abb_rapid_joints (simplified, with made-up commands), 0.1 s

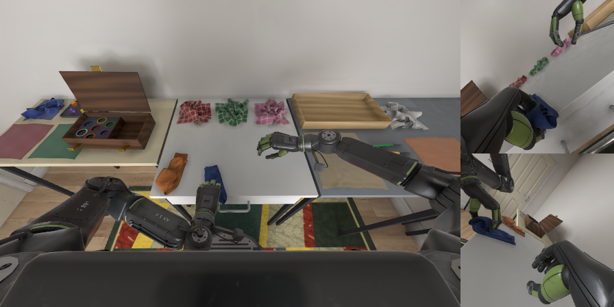R joints 52 60 -75 98 140 -36 -84, 444 -139 852, 12 47 -87, 22 85 49, 24, tips 15 27 124, 21 66 125, 4 67 125, -13 67 122, -27 68 110. L joints 45 28 -115 131 -30 -106 102, 304 53 788, 42 -2 -91, -90 7 -42, 18, tips 14 -32 123, 21 -63 124, 4 -65 124, -13 -64 121, -28 -66 109. Torso joints 401. Base. Head 0 55. Camera 92 -1 1363, 57 0 -82, 0 -100 0
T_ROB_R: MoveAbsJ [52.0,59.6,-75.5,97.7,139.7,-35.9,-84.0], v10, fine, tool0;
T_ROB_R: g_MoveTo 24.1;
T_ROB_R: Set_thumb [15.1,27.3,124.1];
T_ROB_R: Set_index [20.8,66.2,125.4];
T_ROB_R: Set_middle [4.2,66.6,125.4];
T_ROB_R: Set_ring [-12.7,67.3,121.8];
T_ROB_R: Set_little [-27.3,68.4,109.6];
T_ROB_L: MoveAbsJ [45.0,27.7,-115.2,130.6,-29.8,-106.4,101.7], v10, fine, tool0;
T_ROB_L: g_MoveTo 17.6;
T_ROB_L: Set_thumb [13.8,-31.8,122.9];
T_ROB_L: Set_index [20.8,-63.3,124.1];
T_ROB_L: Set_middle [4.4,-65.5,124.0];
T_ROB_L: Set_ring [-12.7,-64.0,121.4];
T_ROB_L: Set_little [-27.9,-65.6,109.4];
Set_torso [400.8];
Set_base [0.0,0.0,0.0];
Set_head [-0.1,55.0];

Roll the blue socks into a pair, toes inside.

T_ROB_R: MoveAbsJ [52.0,59.6,-75.4,97.6,139.7,-36.0,-84.0], v10, fine, tool0;
T_ROB_R: g_MoveTo 24.0;
T_ROB_R: Set_thumb [15.2,26.8,124.1];
T_ROB_R: Set_index [20.8,66.0,125.4];
T_ROB_R: Set_middle [4.3,66.6,125.3];
T_ROB_R: Set_ring [-12.5,67.1,121.9];
T_ROB_R: Set_little [-27.3,68.6,109.6];
T_ROB_L: MoveAbsJ [45.2,28.1,-113.9,131.1,-27.3,-105.4,101.1], v60, fine, tool0;
T_ROB_L: g_MoveTo 15.2;
T_ROB_L: Set_thumb [15.6,-33.0,123.0];
T_ROB_L: Set_index [21.1,-61.7,124.7];
T_ROB_L: Set_middle [4.4,-64.7,125.0];
T_ROB_L: Set_ring [-12.7,-61.0,121.4];
T_ROB_L: Set_little [-27.9,-64.3,109.4];
Set_base [0.1,-0.1,0.0];
Set_head [-0.3,55.1];
